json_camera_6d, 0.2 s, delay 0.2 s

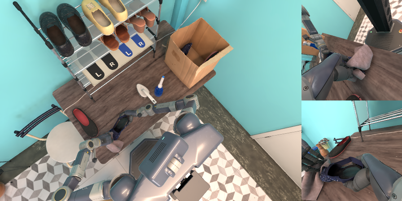R -206 166 1438, -52 79 33, -80 -59 14, 49, tips 19 15 125, 20 80 125, 4 78 126, -12 77 122, -28 71 110. L -324 290 1366, -24 10 97, -95 17 -25, 0, tips 18 -63 116, 21 -83 126, 5 -40 121, -13 -58 121, -27 -62 109. Base. Camera 1467, 5 -30 -95
{"right": {"position": [-0.206, 0.166, 1.438], "rotation": [-0.301, 0.189, -0.935, -0.796, -0.589, 0.137], "gripper": 0.049, "thumb": [0.019, 0.015, 0.125], "index": [0.020, 0.080, 0.125], "middle": [0.004, 0.078, 0.126], "ring": [-0.012, 0.077, 0.122], "little": [-0.028, 0.071, 0.110]}, "left": {"position": [-0.324, 0.290, 1.366], "rotation": [0.191, 0.980, -0.052, -0.952, 0.172, -0.254], "gripper": 0.000, "thumb": [0.018, -0.063, 0.116], "index": [0.021, -0.083, 0.126], "middle": [0.005, -0.040, 0.121], "ring": [-0.013, -0.058, 0.121], "little": [-0.027, -0.062, 0.109]}, "base": [0.000, 0.000, 0.000]}

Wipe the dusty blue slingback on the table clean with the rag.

{"right": {"position": [-0.206, 0.166, 1.437], "rotation": [-0.299, 0.187, -0.936, -0.796, -0.589, 0.137], "gripper": 0.034, "thumb": [0.020, 0.067, 0.104], "index": [0.020, 0.049, 0.118], "middle": [0.004, 0.063, 0.121], "ring": [-0.012, 0.072, 0.121], "little": [-0.027, 0.070, 0.109]}, "left": {"position": [-0.325, 0.290, 1.370], "rotation": [0.190, 0.980, -0.052, -0.951, 0.171, -0.256], "gripper": 0.000, "thumb": [0.017, -0.063, 0.116], "index": [0.021, -0.081, 0.126], "middle": [0.005, -0.041, 0.122], "ring": [-0.012, -0.058, 0.121], "little": [-0.027, -0.062, 0.109]}, "base": [0.000, 0.000, 0.000]}
